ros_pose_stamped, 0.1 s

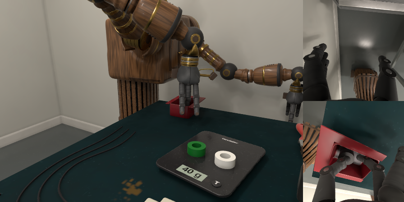R 380 -394 807, -5 -8 -100, 53 -84 4, 14, tips 0 -17 145, 23 103 129, 0 15 147, -23 103 129. L 699 237 605, 0 0 -100, 0 -100 0, 126, tips 0 76 145, 23 -74 147, 0 -74 147, -23 -74 147. Camera 709 -1102 1077, -53 79 -30, 84 55 -3
right_pose: {position: {x: 0.3797, y: -0.3937, z: 0.8074}, orientation: {x: 0.960, y: 0.278, z: -0.034, w: 0.029}}
right_gripper: {position: 0.0143}
right_thumb: {thumb_x: 0.0000, thumb_y: -0.0170, thumb_z: 0.1451}
right_index: {index_x: 0.0230, index_y: 0.1026, index_z: 0.1291}
right_middle: {middle_x: 0.0000, middle_y: 0.0151, middle_z: 0.1467}
right_ring: {ring_x: -0.0230, ring_y: 0.1027, ring_z: 0.1290}
left_pose: {position: {x: 0.6987, y: 0.2370, z: 0.6053}, orientation: {x: -1.000, y: 0.000, z: 0.000, w: 0.000}}
left_gripper: {position: 0.1261}
left_thumb: {thumb_x: 0.0000, thumb_y: 0.0758, thumb_z: 0.1449}
left_index: {index_x: 0.0230, index_y: -0.0741, index_z: 0.1465}
left_middle: {middle_x: 0.0000, middle_y: -0.0741, middle_z: 0.1465}
left_ring: {ring_x: -0.0230, ring_y: -0.0741, ring_z: 0.1465}

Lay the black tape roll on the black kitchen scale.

right_pose: {position: {x: 0.3798, y: -0.3938, z: 0.8068}, orientation: {x: 0.960, y: 0.278, z: -0.034, w: 0.030}}
right_gripper: {position: 0.0140}
right_thumb: {thumb_x: 0.0000, thumb_y: -0.0172, thumb_z: 0.1454}
right_index: {index_x: 0.0230, index_y: 0.1027, index_z: 0.1293}
right_middle: {middle_x: 0.0000, middle_y: 0.0127, middle_z: 0.1468}
right_ring: {ring_x: -0.0230, ring_y: 0.1030, ring_z: 0.1294}
left_pose: {position: {x: 0.6987, y: 0.2370, z: 0.6054}, orientation: {x: -1.000, y: 0.000, z: 0.000, w: 0.000}}
